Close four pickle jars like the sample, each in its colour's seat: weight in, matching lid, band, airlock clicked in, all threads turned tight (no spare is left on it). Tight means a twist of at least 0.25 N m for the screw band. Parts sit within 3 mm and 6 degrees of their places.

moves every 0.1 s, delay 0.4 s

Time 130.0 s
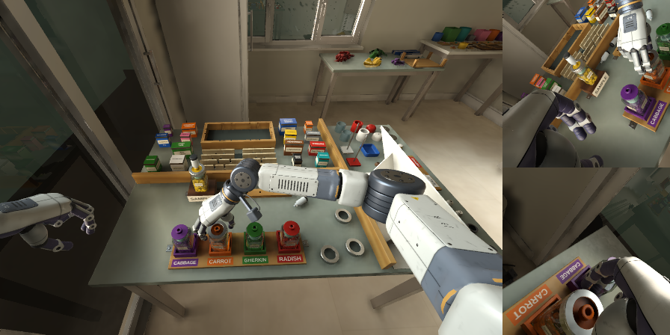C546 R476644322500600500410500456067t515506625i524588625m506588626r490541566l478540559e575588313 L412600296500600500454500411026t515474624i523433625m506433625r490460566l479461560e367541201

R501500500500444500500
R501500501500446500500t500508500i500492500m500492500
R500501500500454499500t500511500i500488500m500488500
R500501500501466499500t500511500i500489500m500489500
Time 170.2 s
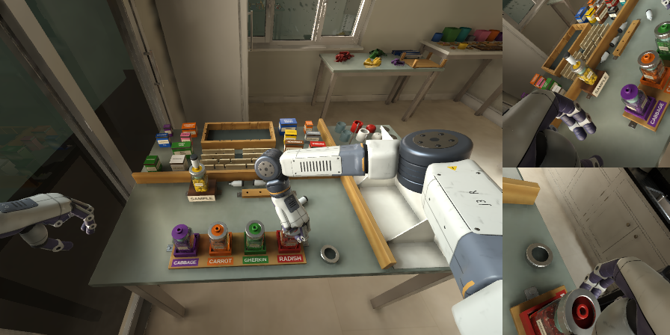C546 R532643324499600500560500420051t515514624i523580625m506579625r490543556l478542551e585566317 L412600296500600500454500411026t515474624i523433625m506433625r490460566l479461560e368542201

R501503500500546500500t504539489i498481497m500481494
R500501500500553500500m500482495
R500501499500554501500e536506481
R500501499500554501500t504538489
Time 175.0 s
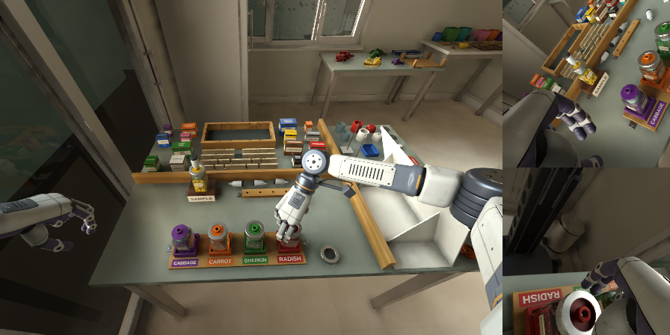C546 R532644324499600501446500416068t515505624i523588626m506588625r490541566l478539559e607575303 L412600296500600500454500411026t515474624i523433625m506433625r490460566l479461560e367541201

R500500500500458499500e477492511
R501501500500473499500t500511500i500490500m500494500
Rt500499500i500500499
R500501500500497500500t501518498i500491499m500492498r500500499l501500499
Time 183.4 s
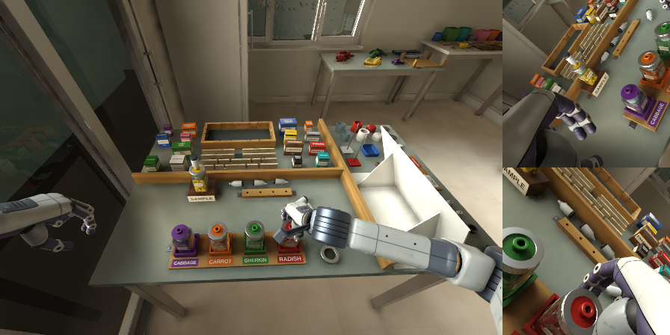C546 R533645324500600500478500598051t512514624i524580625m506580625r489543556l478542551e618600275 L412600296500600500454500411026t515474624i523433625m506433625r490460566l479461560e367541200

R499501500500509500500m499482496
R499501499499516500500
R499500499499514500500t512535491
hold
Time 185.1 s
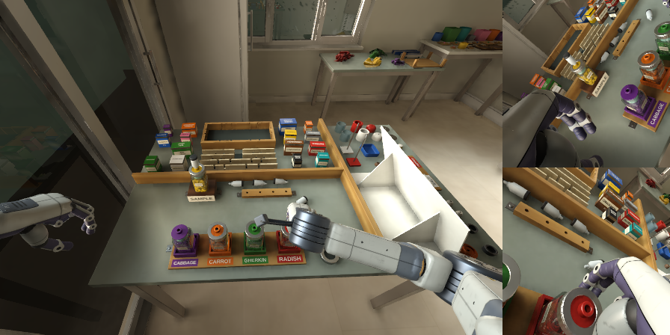C546 R532645324501600499520501598051t512514624i525580625m505580625r489543556l478542551e607610277 L412600296500600500454500411026t515474624i523433625m506433625r490460566l479461560e367541200

R498499499500493500500t493498500i502502500m501503500
Rt494496500i501504500m501505500
Rt496489499i500509500m501510500r500499502l500499501
Rm501512500r501497503l500500503
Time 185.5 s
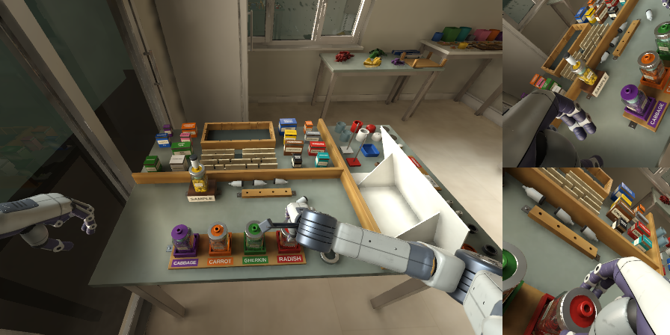C546 R532645324501600500502500600051t524514624i523581625m504579625r489543556l478542551e611607277 L412600296500600500454500411026t515474624i523433625m506433625r490460566l479461560e367542201

Rt499494500i499504500m501508500r500499505l500499503
Rm501500500r500499503l501498506
Rt499501501m501496500r500501505
R504494499500499500500i500499500r500499505
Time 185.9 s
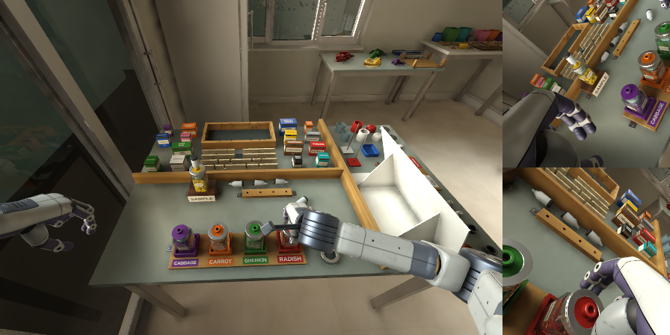C546 R532645324501600500499500600067t516506624i525588626m505588625r490542557l478541552e613606277 L412600296500600500454500411026t515474624i523433625m506433625r490460566l479461560e368541201

R512484497500498500500l501500502
R525479494500497500500i500501500m500501500r500500502
R542485490500495500500i500501500m500501500r500500501
R553496486500493500500l500500501
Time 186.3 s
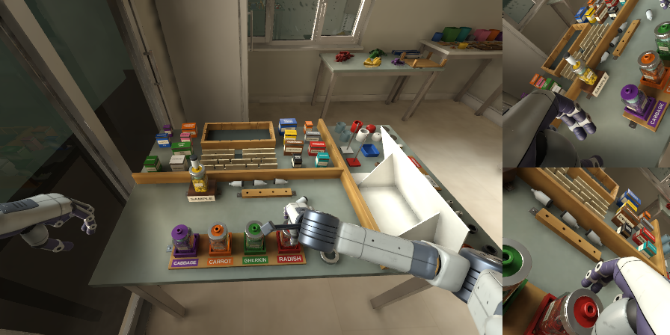C546 R532645324501600500499500600072t515503625i524590626m506590625r490541562l478539558e612606277 L412600296500600500454500411026t515474624i523433625m506433625r490460566l479461560e367541200

R556509485500492501500
R551522486500492501500
R542533489500493501500
R530538492500494500500
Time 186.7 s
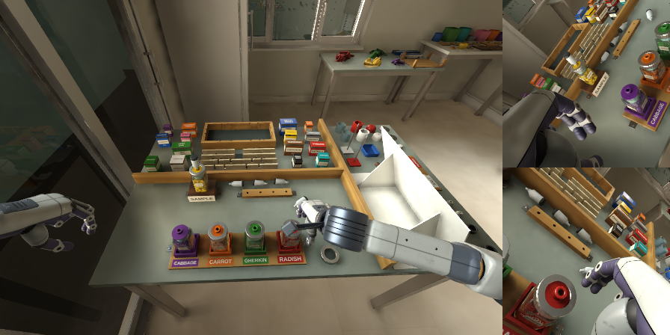C546 R545639321501600500493500600072t515504625i524590626m506590625r490541566l479539559e623597271 L412600296500600500454500411026t515474624i523433625m506433625r490460566l479461560e368541200

R518535496500495500500
R509525498500496500500
R504512499
hold
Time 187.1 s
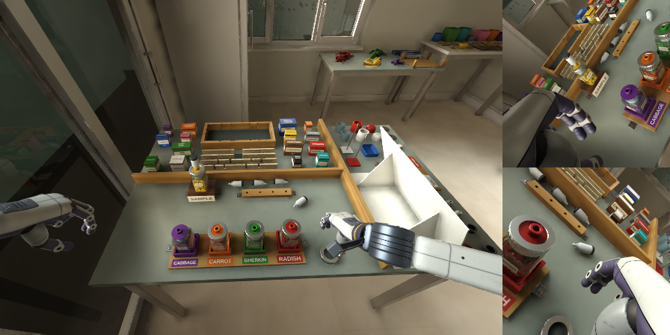C546 R565650316500600500482500598072t515504625i524590626m506590625r490540566l479539560e639576252 L412600296500600500454500411026t515474624i523433625m506433625r490460566l479461560e367541201

hold
hold
hold
hold
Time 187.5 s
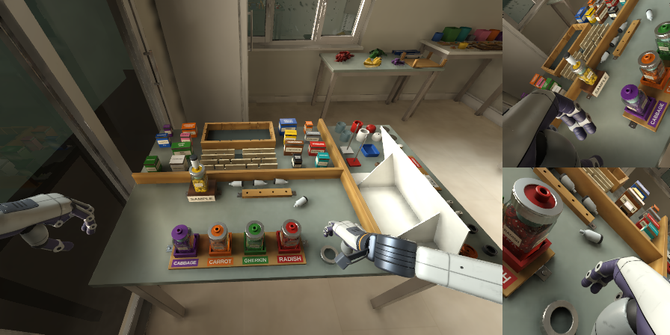C546 R567657315500600500478500598072t515504625i524590626m506590625r490540566l479539560e639577251 L412600296500600500454500411026t515474624i523433625m506433625r490460566l479461560e367541200

R500500501
hold
R500500501
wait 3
R499511499
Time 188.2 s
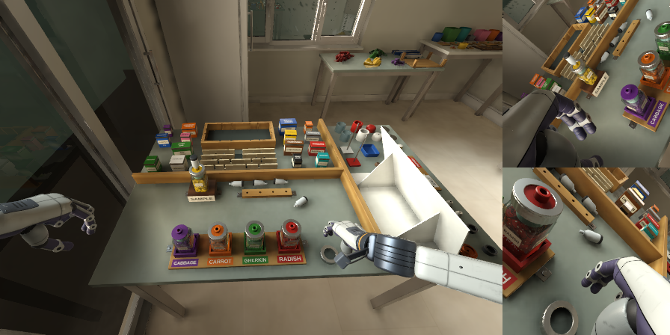C546 R567657315500600500478500598072t515504625i524590626m506590625r490540566l479539560e639577251 L412600296500600500454500411026t515474624i523433625m506433625r490460566l479461560e367541201

R499522499500501501500
R499530499e495515503
R501531499t500504500i500495500m500494500
R500525500t500510500i500489500m500488500
R500518499i500489500m500488500
R500509500t500509500i500490500m500495500
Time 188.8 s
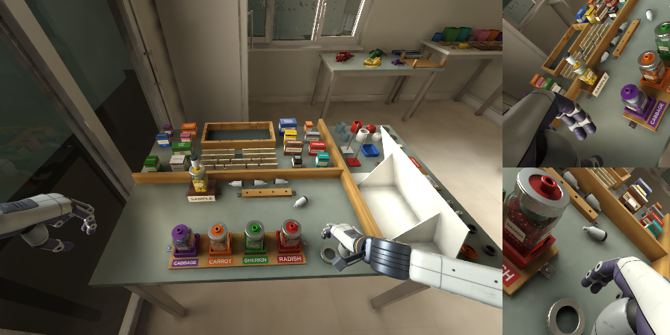C546 R567662315500600500479500598072t515504625i524590626m506590625r490540566l479539560e638580251 L412600296500600500454500411026t515474624i523433625m506433625r490460566l479461560e367541201

Rt500497500i500495500m500500499
R500501500t501507500m500495499l500500499
Rt502525496i499490498m500487497r500500498l500500498
Rt504543488i498482496m499480494r500500497l501500497
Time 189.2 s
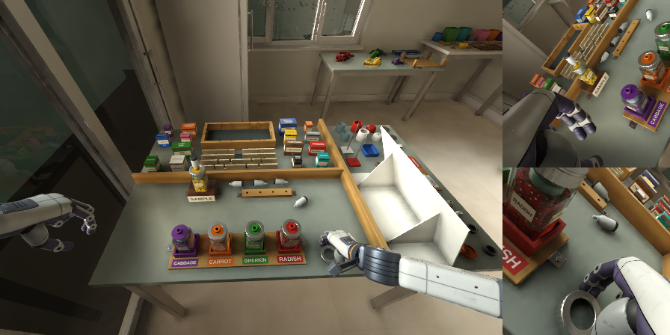C546 R567672315499600500479500598055t515511625i524580626m506580626r490540566l479539560e636585252 L412600296500600500454500411026t515474624i523433625m506433625r490460566l479461560e367541200

Rt504545486i498480495m499479493r500500497
Rt504546484i497476494m499475492r500500497l501501497
R499492500500497500500t503545485r500500497
R496477500500492500500t503543486i498477495m500476493l500500498
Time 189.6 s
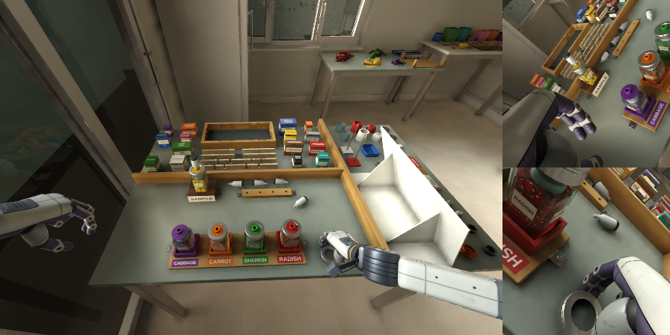C546 R567672315500600500479500598052t515512625i524578625m506579625r490540565l478539558e636585252 L412600296500600500454500411026t515474624i523433625m506433625r490460566l479461560e367541201

R492462501500486500500t502538489i499480496m500479494r500500497l500500498
R486452501500480500500t501532492i499483497m501482495l500500498
R481447501500477500500t501525495i498487498m500485497r500501497l500501498
R476447501500475500500t501521497i498490499m500488498l500501498
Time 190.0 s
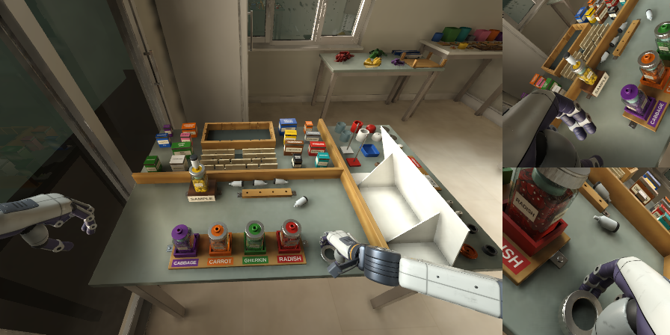C546 R567670315500600500476500597050t516513625i523578625m505578625r490540561l479540555e636585252 L412600296500600500454500411026t515474624i523433625m506433625r490460566l479461560e367541201

R471450501500475500500t501518498i499491499m500489498r500501498
R467454502500475500500i499491499r500501499l500501499
R461458502500475500500t502525496i499489498m500487497
R455463502500475500500t503537492i498484497m499482495r499502499
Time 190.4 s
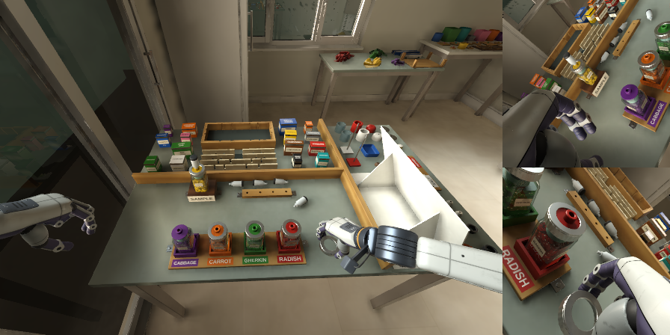C546 R561651315500600500451500587051t515512624i524578625m506578625r490541558l479540553e639574253 L412600296500600500454500411026t515474624i523433625m506433625r490460566l479461560e367541201

R451470502499475500500t504545487i498479496m499478493
R448476503499475500500t504546486i498478495m499477492e473519551
R446482503499476501500t504545486m500477492e467517553
R444487503500476500500t504542488i497480495m500478493
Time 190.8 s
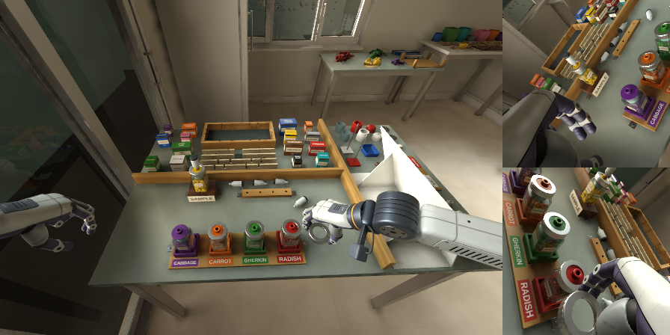C546 R547633316500600501424500565051t515511624i524577625m506578626r490542557l478541551e638573259 L412600296500600500454500411026t515474624i523433625m506433625r490460566l479461560e367541201

R443492503500476500500t503537491i498483496m500481494
R443497503500476501500t502530493i498486497m500484495
R443501503500476501500t502524496i499489498m500487496
R442504503500476500500t501519497i498491499m500489497
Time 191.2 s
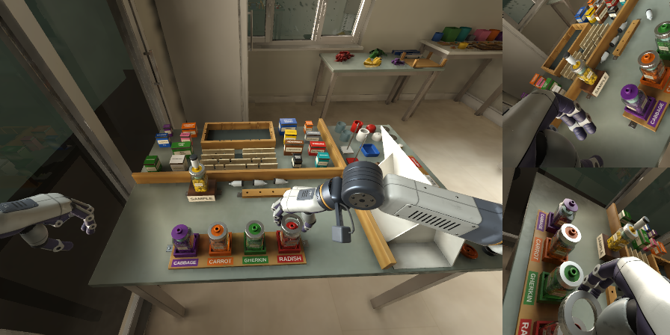C546 R525623317500600500406500535050t515512625i525577626m506578625r490543556l478542551e627580279 L412600296500600500454500411026t515474624i523433625m506433625r490460566l479461560e367541200

R443507503500476500500t501518498i499492499m500490498
R444509503500476501500t501521498m500489498
R444511502501476501500t502530494i498487498m499485496
R444513502501476501500t504543488i498481496m499479493
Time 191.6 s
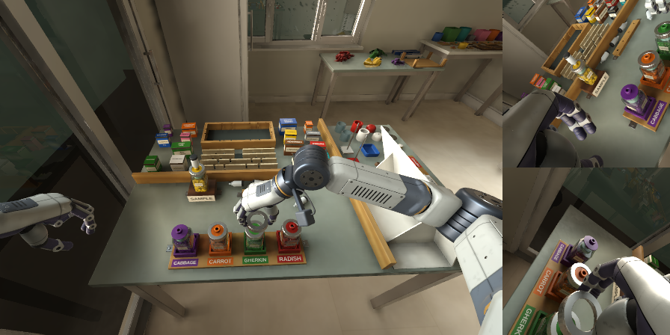C546 R502622318500600500400500501051t515511624i524577625m507578625r490543556l478542551e607586298 L412600296500600500454500411026t515474624i523433625m506433625r490460566l479461560e367541201

R445515503501476500500t504545486i497479495m499477492
R445516503500476500500t504546486i498477495m500476492
R445516503500476500500t504543487i498478495
R447516502501477500500t503539490i498480496m500479493e430488501
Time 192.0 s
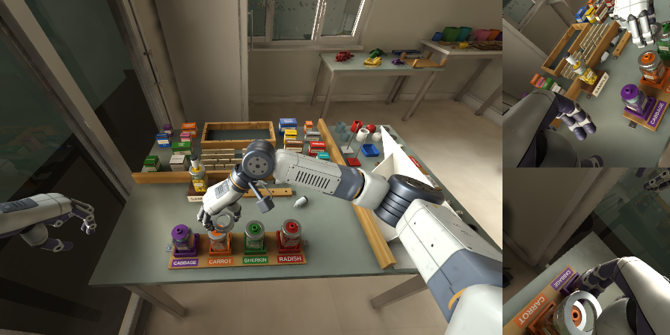C546 R479626319500600500405500468051t515512624i524577625m506578626r490543556l478542551e583590310 L412600296500600500454500411026t515474624i523433625m506433625r490460566l479461560e367541200

R456518502501480500500t503532493i497484497m499482495e440480500
R472519502501487501500t502525496i498488498m499485496e460483499
R488517502t501520497i498491499m500488497e481493499
R497509502501499501500t501517498i499492499m500490498
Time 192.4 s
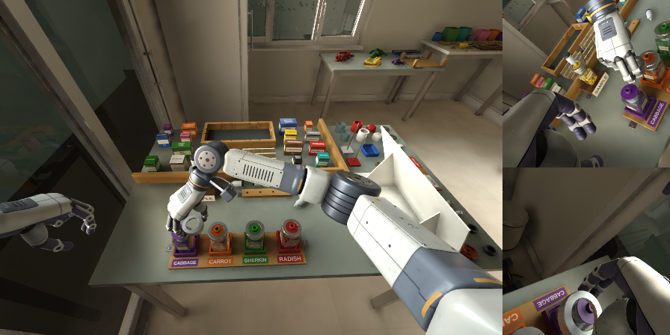C546 R457632320501600499421500438050t515512625i525577625m507578625r490543556l478542551e554590314 L412600296500600500454500411026t515474624i523433625m506433625r490460566l479461560e367541200

hold
R501500500500500500500t501526496i499488498m500486496
Rt503538491i498482497m500480494
Rt504548484i498477494m500476491
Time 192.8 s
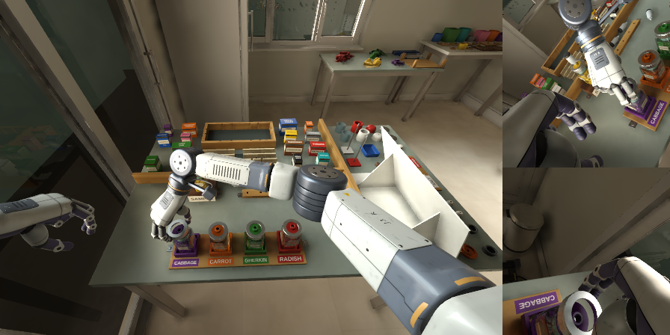C546 R447640320500600500432500426052t515511625i524577626m506578626r490543556l478542551e537585313 L412600296500600500454500411026t515474624i523433625m506433625r490460566l479461560e368541201

R500502500t504547485
R500504501t503545487i497479495m499477492
R501509501t503541489i497481496m499478493
R500512501t503535492i497484497m499482495
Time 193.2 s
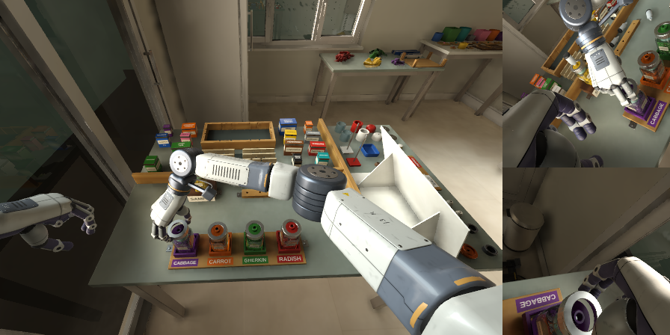C546 R447640320500600500432500426051t515511625i524577626m506577625r490543556l478542551e536585313 L412600296500600500454500411026t515474624i523433625m506433625r490460566l479461560e367541201

R500510500t502527495i498488498m500486496
Rt502520497i499492499m500489497
Rt501516498i499494499m500491498
Rt501515498m500492498
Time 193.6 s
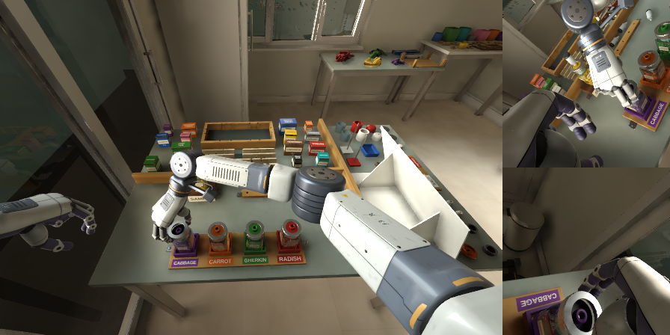C546 R447642320500600500432500426051t515512625i524576625m507577625r490543556l478542551e536585313 L412600296500600500454500411026t515474624i523433625m506433625r490460566l479461560e367541200

Rt501523497i499491499m500489497
R500501500500508500500t503536492i498485497m499483495r500500501
R500501500500521500500t504549485i498478495m499477492
R500501500500534500500t505549484
R500501501500542500500t504548485r500500499e533499507
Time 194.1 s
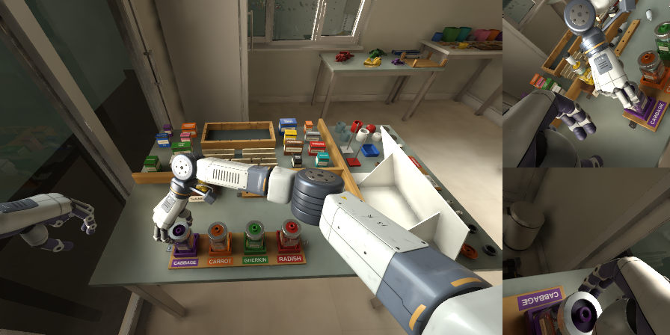C546 R447644320500600500432500426052t515510624i524576625m507577625r490543556l478542551e535587312 L412600296500600500454500411026t515474624i523433625m506433625r490460566l479461560e367541201

R500501501500545500500t504544487i497480495m499478492e530499505
R500501501500544500500t503538491i497483497m499480494
R500502500500544500500t503530494i498487498m500484496
R500502500500545499500t502521497i499491499m500488497l500501499e506510496
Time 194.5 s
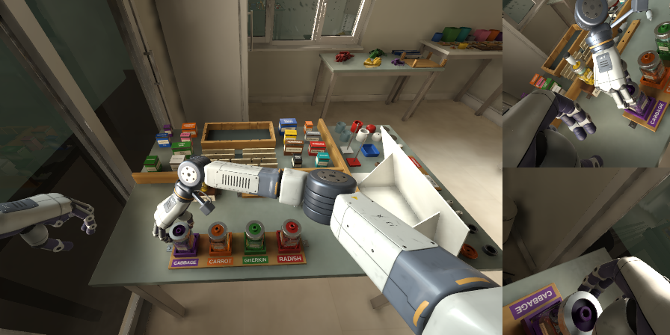C546 R446644321500600500412500452050t515512624i525576625m506577625r490543557l478542551e542588314 L412600296500600500454500411026t515474624i523433625m506433625r490460566l479461560e367541201

R500502500500547499500t502515498i499494499m501491498
R500502500500549500500t502513499i499494499m500491498
R500502500501554500500t502518498i499492499m500489498l501500501
R500502500500556499500t503528495i498487498m500485496r500500501l501499501e468523482
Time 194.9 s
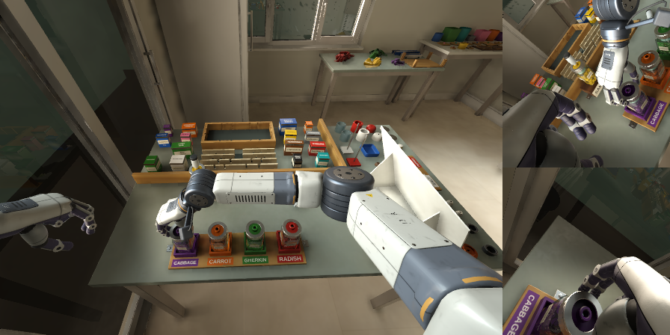C546 R446644321500600500401500511051t515511624i524577626m506578625r490543556l478542551e552588315 L412600296500600500454500411026t515474624i523433625m506433625r490460566l479461560e367541201

R500501500500553499500t504542489i498480496m499478493
R500501499500544499500t503537491i498483496m499481494
R500501499500530499500t501513499i499495499m500494499r500500499
R500500499500516498500t500498500i500502500m501501500l500501500
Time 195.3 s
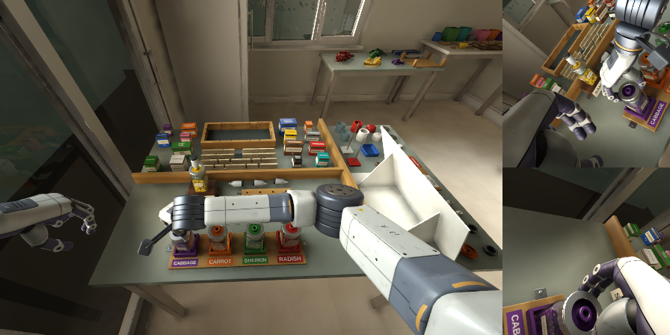C546 R446644321499600500432500573052t515511624i524577625m506578625r490543556l478542551e549596310 L412600296500600500454500411026t515474624i523433625m506433625r490460566l479461560e367541200

Rt501496500i500504500m501503500
R500500499499502499500t501494500i500505500m500505500
Rt501492500i500510500m500509500r500499502l500500502
Rt500497500i500508500r500498506l501498505
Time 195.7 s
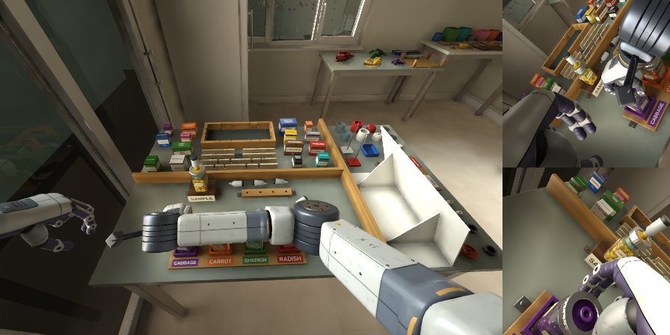C546 R446644321499600500478500598052t514511624i524577625m506579625r490543556l478541551e537602304 L412600296500600500454500411026t515474624i523433625m506433625r490460566l479461560e368541201

Ri500504500m500504500r500499504l501497506
R500500500500493500500t500502500r500499503l500498503
R500500500500482500500m500499500r500500502l500500502e516493510
R501500500500469500500l500500502
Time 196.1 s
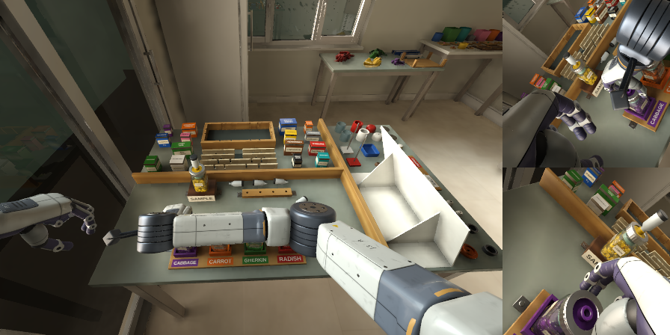C546 R446644321500600499481501598067t515504624i524586625m507586625r490542557l478542552e534603303 L412600296500600500454500411026t515474624i523433625m506433625r490460566l479461560e367541201

R501500500500458500500r500500502
R501500499500452500500r500500502e534483517
R500500500500449501500r500500502l501500501
R500500500499450501500r500500502
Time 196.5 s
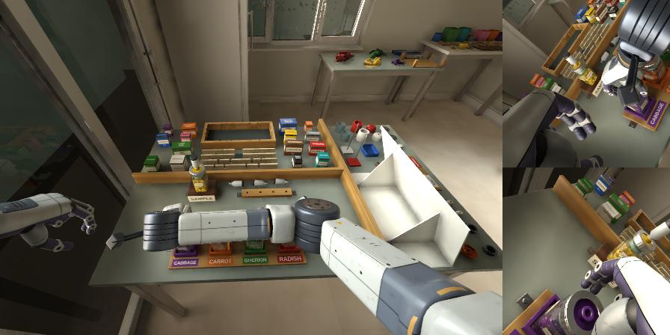C546 R446644321501600500465501594068t515505624i524588625m507588625r490541562l478540557e537602304 L412600296500600500454500411026t515474624i523433625m506433625r490460566l479461560e368541201

R500500500499452501500
R500499500500454501500r500499501
R500499501500456501500
R500500500499457500500
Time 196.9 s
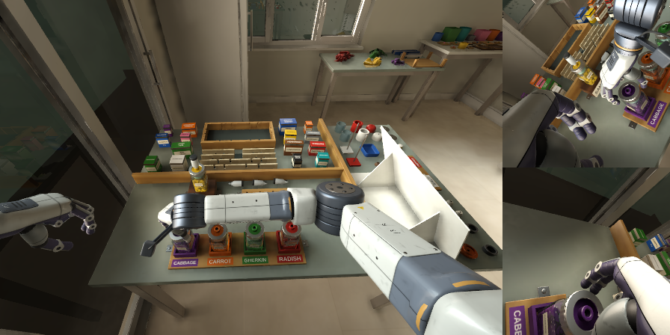C546 R446644321501600500415501553068t515506624i524588625m507588625r490541564l479540559e549595311 L412600296500600500454500411026t515474624i523433625m506433625r490460566l479461560e367541200

R500500500499456500500
R500500500500455501500t500502500i499498500m500498500
R500499499500458501500t500512500i499488500m500488500
R500500498500464501500i500488500
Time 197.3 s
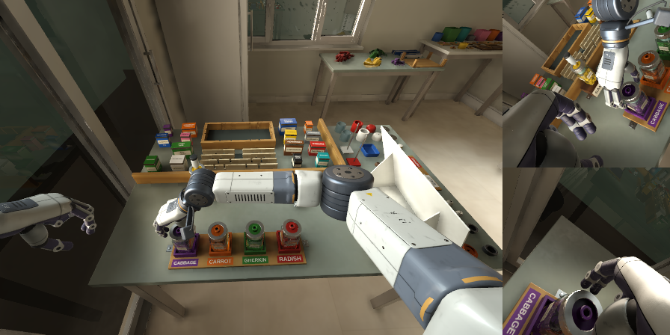C546 R446644321501600501400501492068t515506624i524588625m507588625r490540566l479540559e551587315 L412600296500600500454500411026t515474624i523433625m506433625r490460566l479461560e367541200

R500500499500477500500t500502500i500499500m500499500
R500500499500490500500t501515499i500498500m500497499r500500499l500500499
R500500500500497500500t502533493i499490498m499489496r500500497l500500497
R499500500500500500500t503544487i498481496m499481494
